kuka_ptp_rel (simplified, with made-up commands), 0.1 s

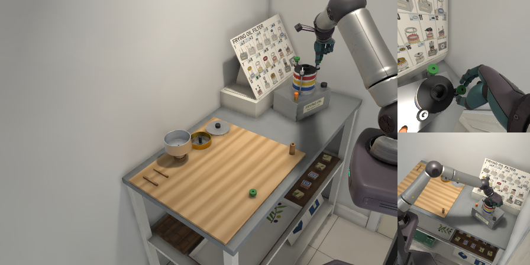R joints 45 52 -29 69 7 30 27, 355 -614 1112, 0 0 -100, 1 -100 0, 31, tips 15 24 124, 24 70 125, 7 70 126, -10 40 66, -21 39 60. Torso joints 835. Base. Camera 198 854 1769, 39 -71 -59, -90 -42 -8

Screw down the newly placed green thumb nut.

PTP_REL {A1 7.13, A2 -1.30, A3 9.35, A4 0.50, A5 0.51, A6 -1.89, A7 -12.62}
GRIP(31.6)
